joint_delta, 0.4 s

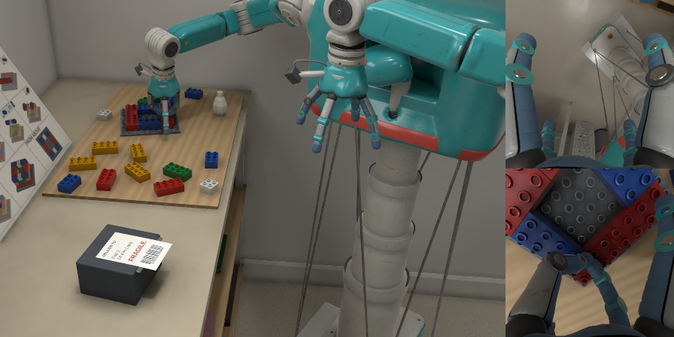R joints -44 55 33 114 -122 93 37, 120 -626 845, -11 -11 -99, -70 71 -1, 0, tips 0 -4 121, 81 0 119, 0 3 120, -80 0 120. L joints 98 26 -66 100 -80 96 5, 355 -7 1089, 0 0 -100, 0 -100 0, 126, tips 0 73 123, 73 0 123, 0 -73 123, -73 0 123. Torso joints 474. Base. Camera 1184 359 1541, -72 -47 -51, -56 83 4

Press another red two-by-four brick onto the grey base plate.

R490507523512519517504515t500490502i515500489m500511503r485500489 L500500500501500500500500 B500500500
